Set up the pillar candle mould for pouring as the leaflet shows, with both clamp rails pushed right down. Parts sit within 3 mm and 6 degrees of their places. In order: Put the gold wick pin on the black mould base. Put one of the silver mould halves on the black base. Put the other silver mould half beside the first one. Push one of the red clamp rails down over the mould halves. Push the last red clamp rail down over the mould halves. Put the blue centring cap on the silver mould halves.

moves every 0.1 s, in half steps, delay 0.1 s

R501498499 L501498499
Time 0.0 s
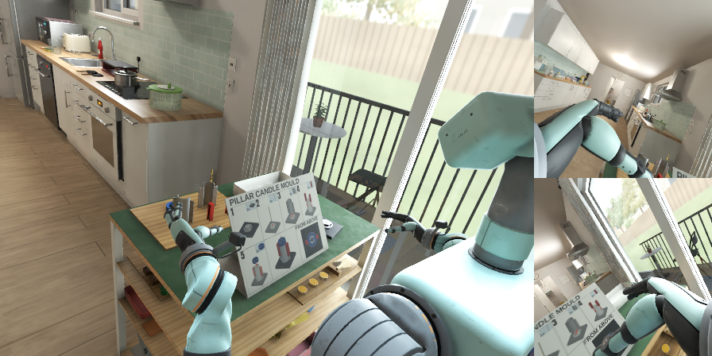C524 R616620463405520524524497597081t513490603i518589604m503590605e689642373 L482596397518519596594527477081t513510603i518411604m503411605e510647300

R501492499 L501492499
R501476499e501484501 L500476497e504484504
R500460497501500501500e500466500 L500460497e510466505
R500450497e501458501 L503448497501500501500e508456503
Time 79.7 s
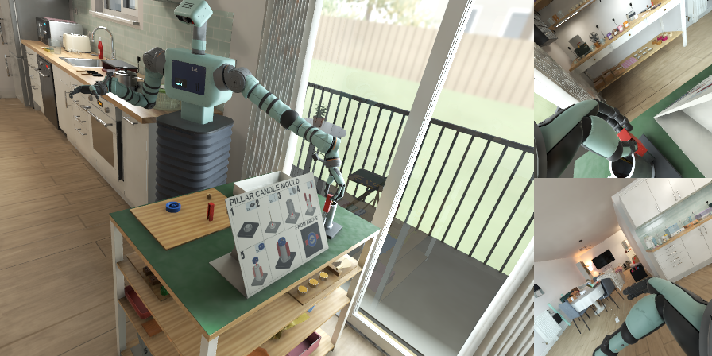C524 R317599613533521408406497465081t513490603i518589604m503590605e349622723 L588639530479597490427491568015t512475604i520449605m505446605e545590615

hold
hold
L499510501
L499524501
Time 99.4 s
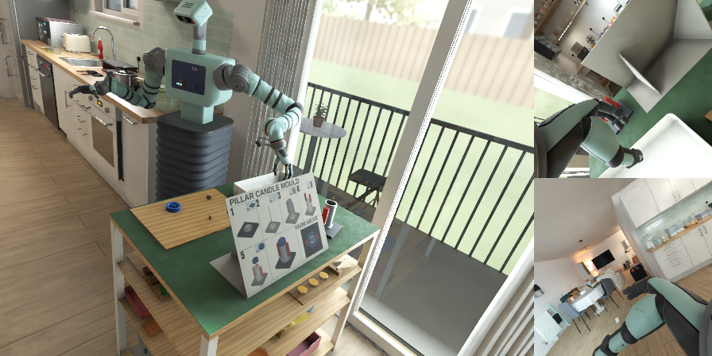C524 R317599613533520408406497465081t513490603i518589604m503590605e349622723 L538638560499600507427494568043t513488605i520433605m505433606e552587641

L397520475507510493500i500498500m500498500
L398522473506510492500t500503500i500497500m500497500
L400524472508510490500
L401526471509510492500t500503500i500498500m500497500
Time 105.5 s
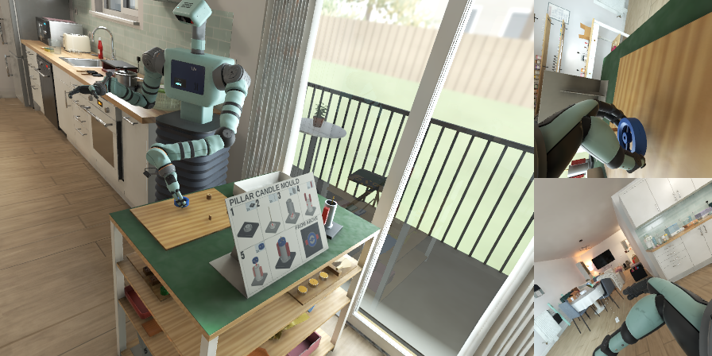C524 R316599613534520408406497465081t513490603i518589604m503590605e349622723 L446668536543588522455500589054t512494605i520428605m505428605e476613586

L604478514501502499500e602500518
L605476516e602490518
L605476516e598484522
L605476516e595476525
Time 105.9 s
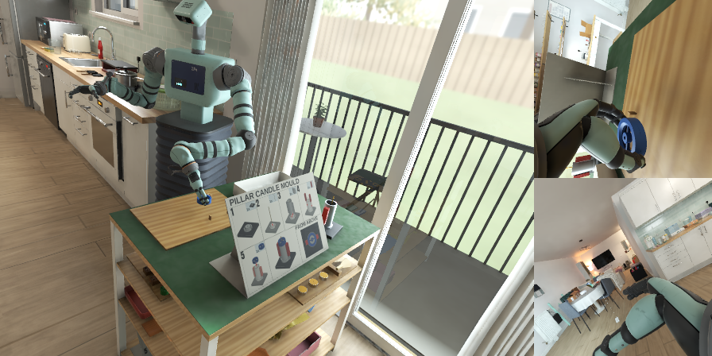C524 R317599613533520408406497465081t513490603i518589604m503590605e349622723 L468664539543588521456499590054t512494605i520428605m505428605e499613590

L605474516500500500500
L604474517
L604474517501500499500
L603472515
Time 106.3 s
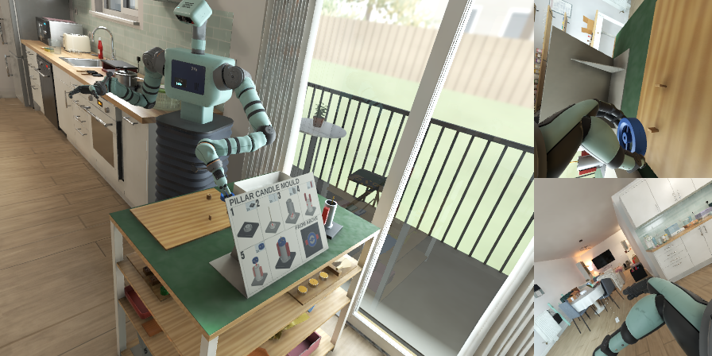C524 R317599613533520408406497465081t513490603i518589604m503590605e349622723 L491659542543588521456499590054t512494605i520428605m505428605e520607596

L601470517501502499500e579432528
L601468517e575422529
L601466517e566420532
L600466518e558418534
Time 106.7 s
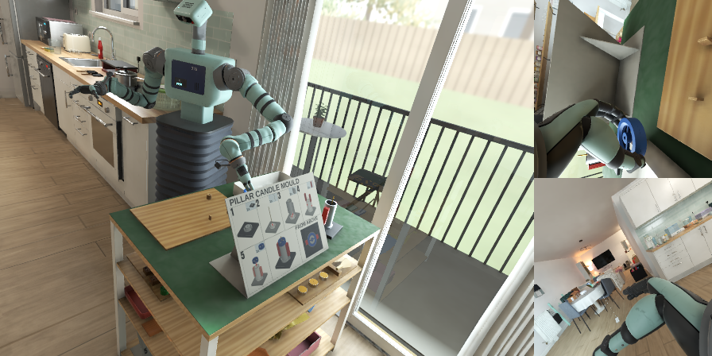C524 R317599613533520408406497465081t513490603i518589604m503590605e349622723 L513653545543588521458499591054t512494605i520428605m505428605e537592602

L600466518500500500500e551406532
L600466518
L601464517
L601464517
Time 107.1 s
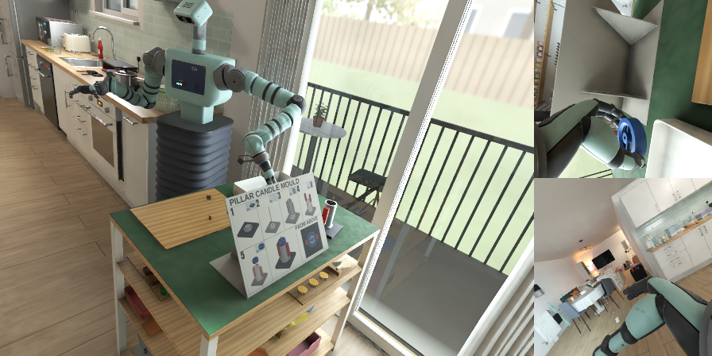C524 R317599613533520408406497465081t513490603i518589604m503590605e349622723 L536646549543588521458499591054t512494605i520428605m505428605e549572609

L598464517500502500500t501495500
L598464517
L597462515
L597462512
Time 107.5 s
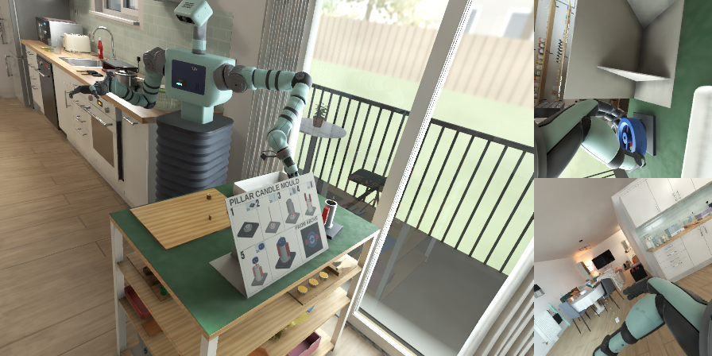C524 R317599613533520408406497465081t513490603i518589604m503590605e349622723 L558639552543588520459499591054t513494605i520428605m505428605e550547612

L597464509500500500500
L597466507
L595468504500502500500
L581476494
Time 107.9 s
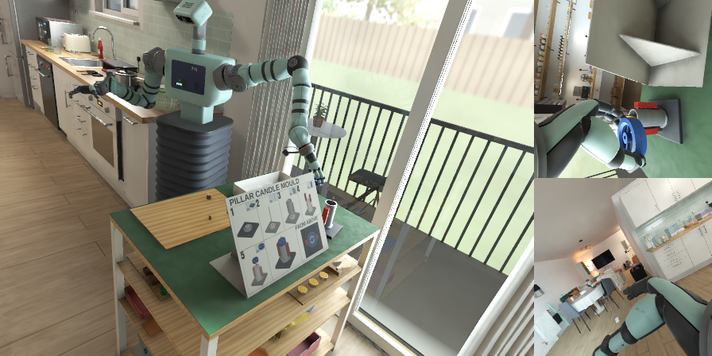C524 R317599613533521408406497465081t513490603i518589604m503590605e349622723 L580632554543588520460499591053t513494605i520428605m505428605e542531606

L563486484
L544498466500500497500
L528508451
L510518445499500499500
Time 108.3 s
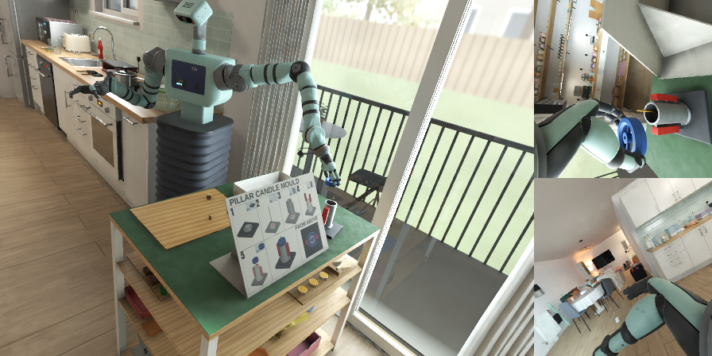C524 R317599613533520408406497465081t513490603i518589604m503590605e349622723 L593630548544588520460499592053t513494605i520428605m505428605e545536608

L496524447
L489524461
L490520480
L490510492
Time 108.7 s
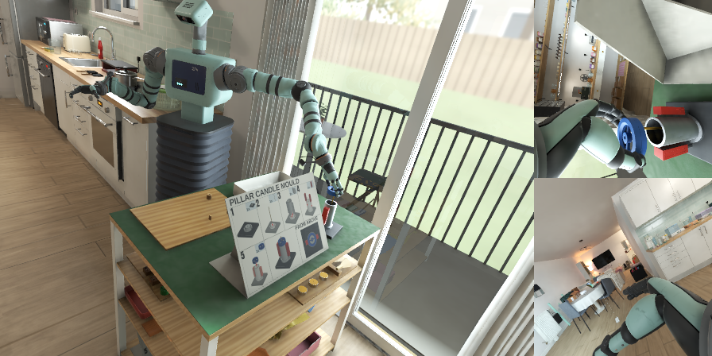C524 R317599613533521408406497465081t513490603i518589604m503590605e349622723 L593636539544588520460499592053t513494605i520428605m505428605e551556613

Lt499495500i500503500
hold
hold
hold
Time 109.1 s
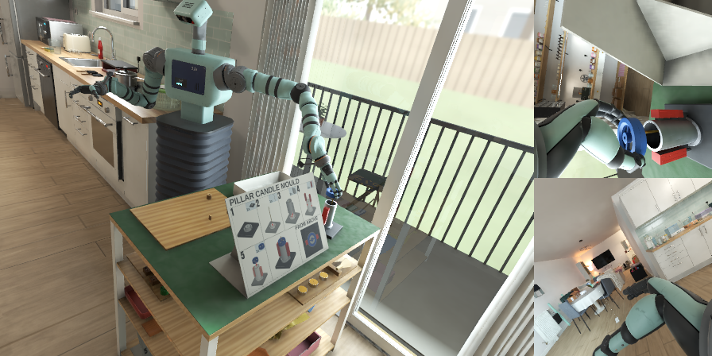C524 R317599613533521408406497465081t513490603i518589604m503590605e349622723 L593637538544588520460500592053t512494605i520428605m505428605e551559613

hold
hold
L494494500
hold
hold
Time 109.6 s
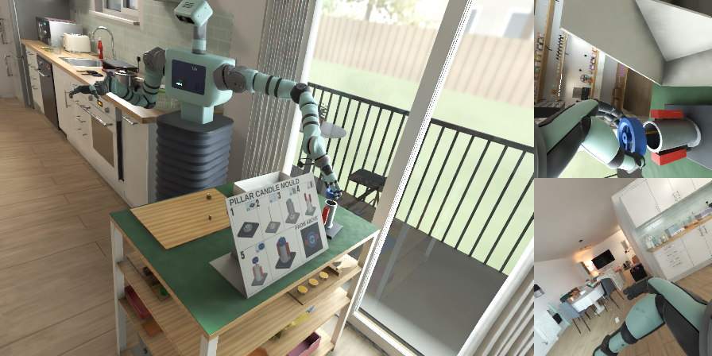C524 R317599613533521408406497465081t513490603i518589604m503590605e349622723 L592637538544588519460500592053t512494605i520428605m505428605e551559613

hold
L503498495499502501500
L506500489497502500500
L505510493
L501518499
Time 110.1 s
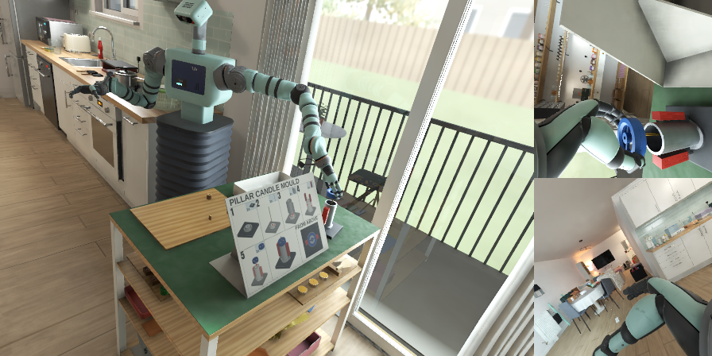C524 R317599613533521408406497465081t513490603i518589604m503590605e349622723 L593637537544588518461500592053t512494605i520428605m505428605e551561612

L498520504
L495518507
L495518510
L495518510
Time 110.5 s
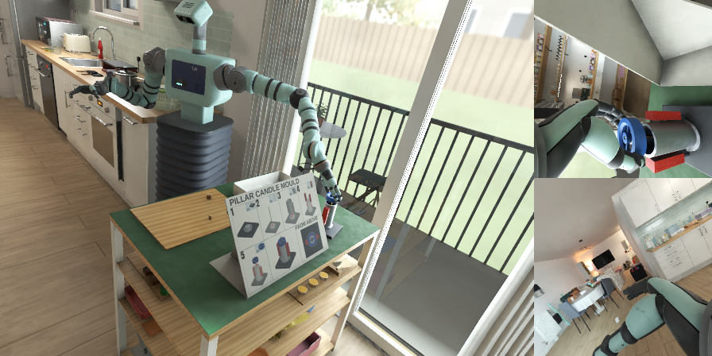C524 R317599613533521408406497465081t513490603i518589604m503590605e349622723 L593642537544588518461501592053t512494605i520428605m505428605e551565613

L497516505
L497514503
L499512501t501495500
L499510501
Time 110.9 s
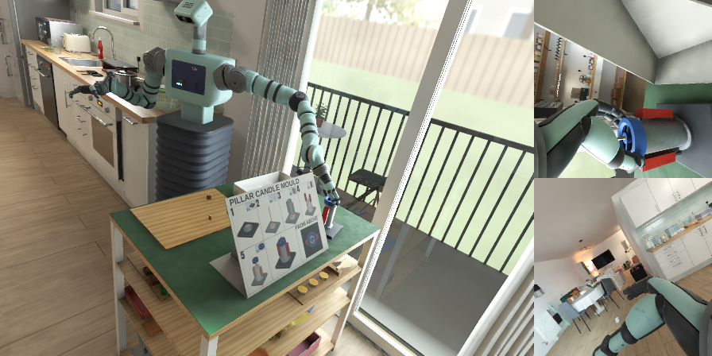C524 R317599613533521408406497465081t513490603i518589604m503590605e349622723 L593647538544588518461501592053t512494605i520428605m505428605e551569613

hold
hold
L499498501t501496500i499502500m500502500
Lt500499500i500501500m500501500
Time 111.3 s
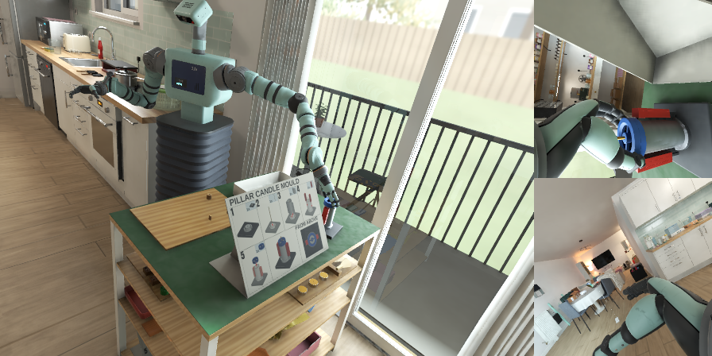C524 R317599613533521408406497465081t513490603i518589604m503590605e349622723 L593648538544588518461501592053t512494605i520428605m505428605e551570613

Lt500501500i500499500m500499500
Lt500501500
Lt500502500i500498500m500498500
Lt500503500i500497500m500497500
Lt500504500i500495500m500495500
hold
Lt501502500
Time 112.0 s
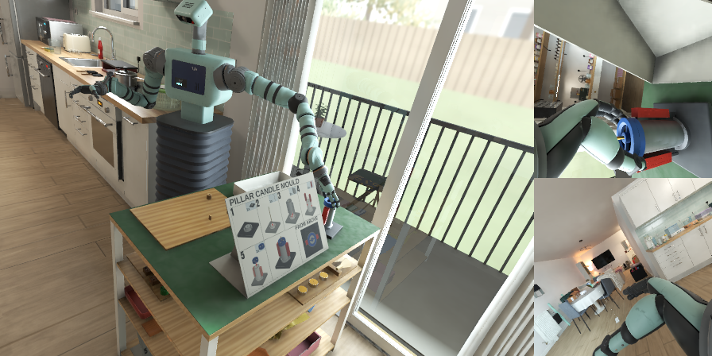C524 R317599613533521408406497465081t513490603i518589604m503590605e349622723 L593648538544588518461501592061t512497605i520424605m505424605e550570613

hold
Lt501501500
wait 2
L496480498
L493464498
L492452500
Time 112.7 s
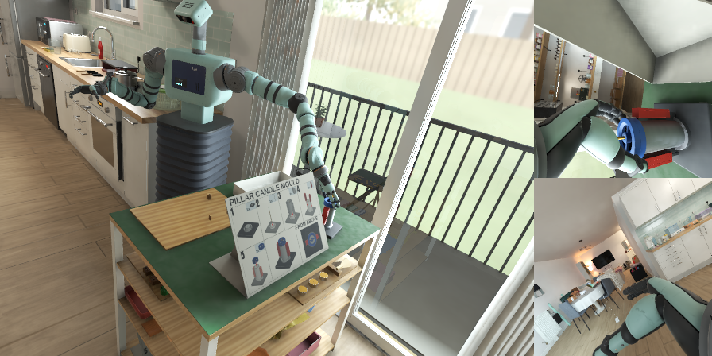C524 R317599613533521408406497465081t513490603i518589604m503590605e349622723 L593647538544588518461501592065t513500605i520422605m506422605e551569613

L490444498
L487448501
L484458506498498504500
L478472517497496508500
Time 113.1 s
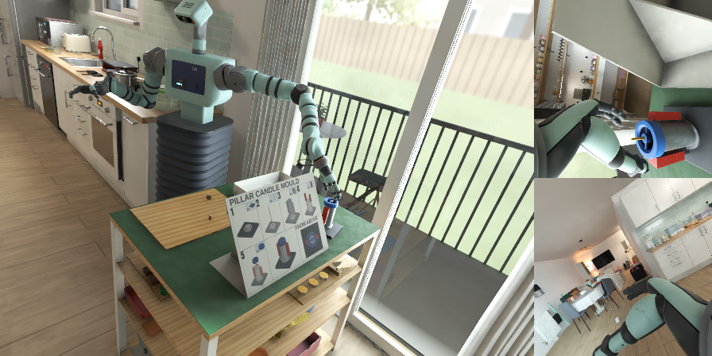C524 R317599613533521408406497465081t513490603i518589604m503590605e349622723 L591637538544588518461501592065t513500605i520422605m505422605e551559613

L469480531495492512500
L457482544491490516500
L440486553490488522500e431374435
L429488564492486526500
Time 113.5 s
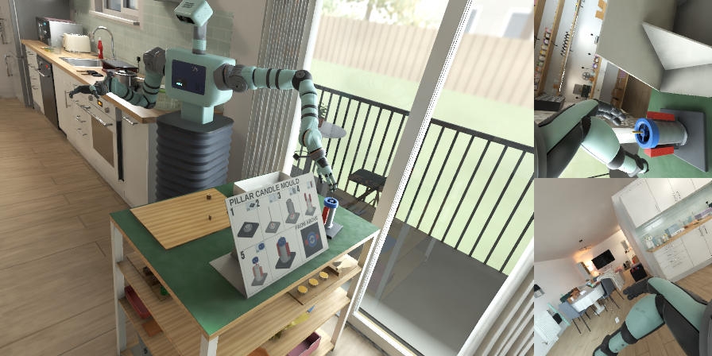C524 R317599613533521408406497465081t513490603i518589604m503590605e349622723 L585632544536592515457503590065t513500605i520421605m505422605e548541611

L434480570489484526500
L443482568489484523500
L451486560490488522500
L464490543493492517500
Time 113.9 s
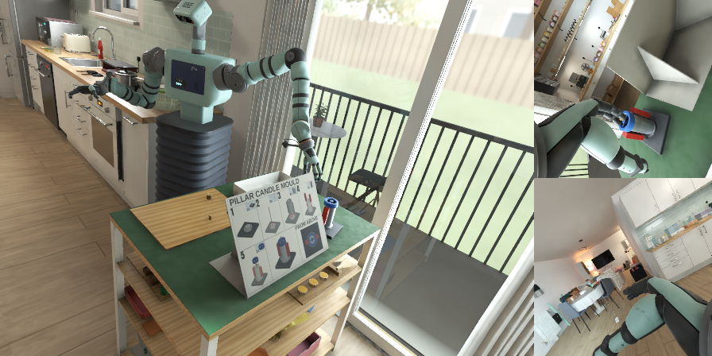C524 R316599613533521408406497465081t513490603i518589604m503590605e349622723 L570630557518598509448502585066t513500605i520421605m505422605e538523607

L476492527495494510500
L487496512
L494496503500498503500
hold
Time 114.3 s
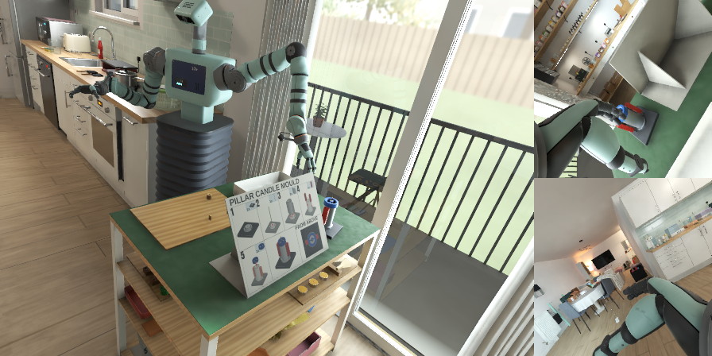C524 R317599613533520408406497465081t513490603i518589604m503590605e349622723 L564629564510599505444501583066t513500605i520421605m505422605e537519610

hold
hold
L499498501
hold
hold
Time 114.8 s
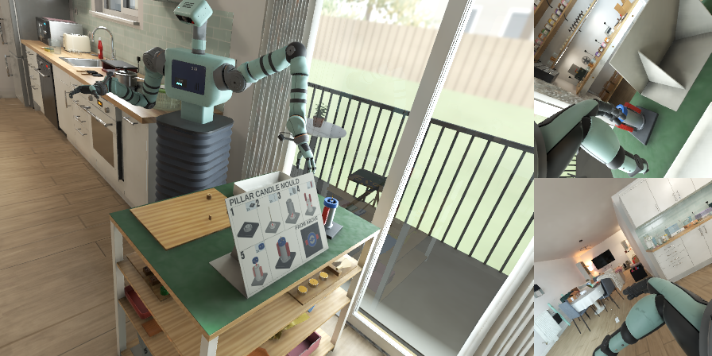C524 R317599613533521408406497465081t513490603i518589604m503590605e349622723 L564629564509599506443500582066t513500605i520421605m505422605e537519610

hold
hold
hold
hold
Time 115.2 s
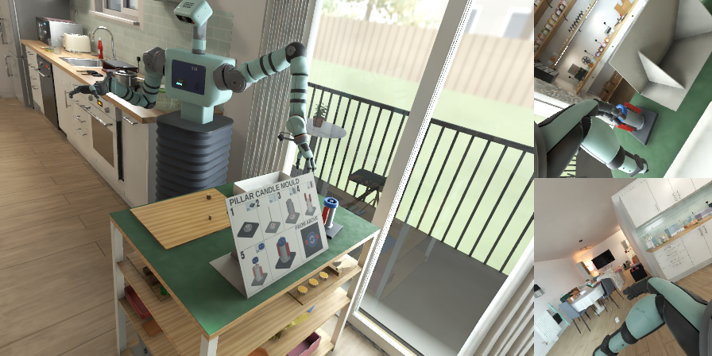C524 R317599613533521408406497465081t513490603i518589604m503590605e349622723 L564629564509599506443500582066t513500605i520421605m505422605e537519610

hold
hold
hold
hold
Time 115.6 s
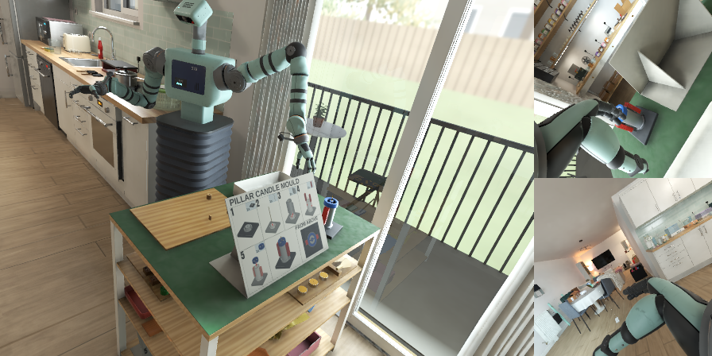C524 R317599613533521408406497465081t513490603i518589604m503590605e349622723 L564629564509599506443500582066t513500605i520421605m505422605e537519610

done
